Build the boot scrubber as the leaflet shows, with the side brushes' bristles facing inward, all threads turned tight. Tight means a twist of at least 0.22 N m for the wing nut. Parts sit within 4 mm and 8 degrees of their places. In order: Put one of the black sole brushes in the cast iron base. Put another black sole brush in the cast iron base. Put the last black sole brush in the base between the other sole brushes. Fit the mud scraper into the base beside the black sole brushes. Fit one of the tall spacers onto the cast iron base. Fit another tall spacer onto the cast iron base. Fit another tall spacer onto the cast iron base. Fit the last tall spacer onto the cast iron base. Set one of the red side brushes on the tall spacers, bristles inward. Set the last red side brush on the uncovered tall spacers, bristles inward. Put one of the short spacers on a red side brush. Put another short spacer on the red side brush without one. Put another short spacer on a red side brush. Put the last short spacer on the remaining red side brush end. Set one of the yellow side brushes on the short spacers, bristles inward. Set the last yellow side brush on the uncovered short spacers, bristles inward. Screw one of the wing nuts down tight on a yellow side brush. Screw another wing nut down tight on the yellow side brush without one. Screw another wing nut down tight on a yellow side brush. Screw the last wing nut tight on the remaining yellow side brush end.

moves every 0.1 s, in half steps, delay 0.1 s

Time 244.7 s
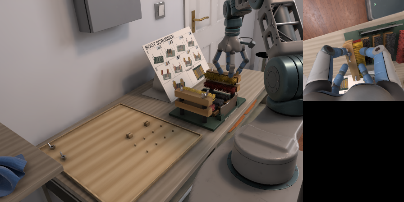C527 R578605510500600500401500516054t500463658i537500658m500536658r463500658e581518441

R510500496500466500500i487500500m500487500r513500500
R510500496500466500500i487500500m500488500r512500500
R510500496500464500500i494500499m500494499r506500499
R511500498500464500500i497500499r503500499
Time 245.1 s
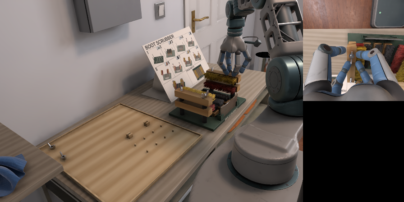C527 R581605509500600500401500488044t500457657i521500658m500520658r478500658e582518440

R513502497500466500500t500508499i490500495m500490495r511500495e511508498
R512502495500470500500t500518494i476500486m500476486r526500485
R507500496t500527489i465500475m500465475r539500473
R501498499500506500500t500523489i467500475m500469476r536500473
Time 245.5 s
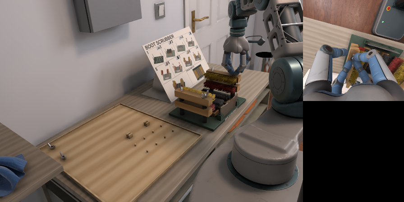C527 R583605508500600500406500465022t500469654i510500652m500510653r485500655e584519440

R501498501500548500500t500512494i473500479m500472478r533500474
R501498501500588500500t500502500
R501498501500608500500m500474479r532500475
R501498501500612500500
